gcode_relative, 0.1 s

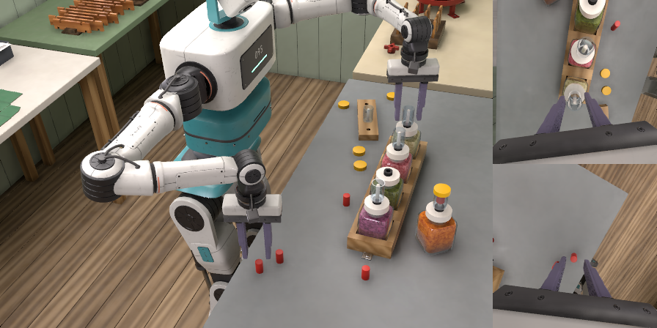R 282 -375 65, 0 0 -100, -95 -31 0, 44. L 514 175 159, 0 0 -100, -95 -33 0, 48. Base. Camera 744 -1269 1096, -37 71 -61, 91 41 -8

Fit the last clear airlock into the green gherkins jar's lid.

T2 G91 G1 X0.0 Y0.1 Z10.8
